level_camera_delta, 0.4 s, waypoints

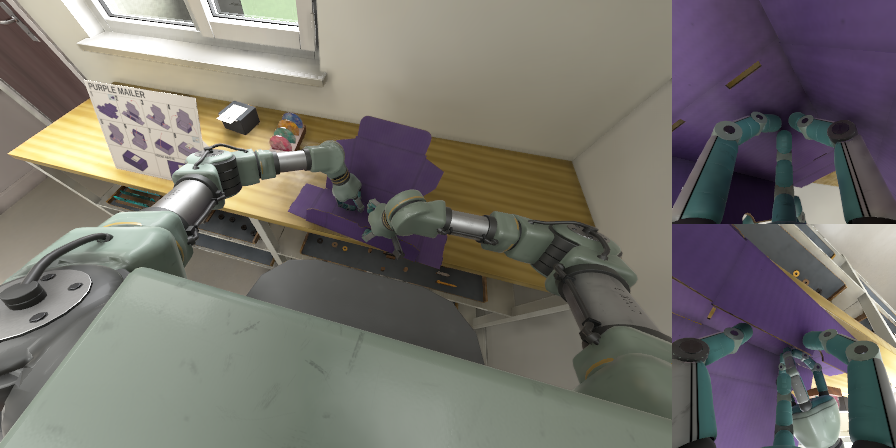R 119 587 348, -11 90 42, -97 -19 15, 64, tips 0 -46 147, 25 17 145, -38 22 147. L 71 642 454, 38 93 -3, 40 -13 91, 11, tips 0 15 147, 10 -6 144, -12 -7 147. Base. Head 15 59. Camera 660, 0 86 51, 100 0 0

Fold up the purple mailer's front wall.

R492467472500497492508t500500500i512504502m500500500 L495515498499500501529t500500500i540482509m500500500 B500500500 E499500
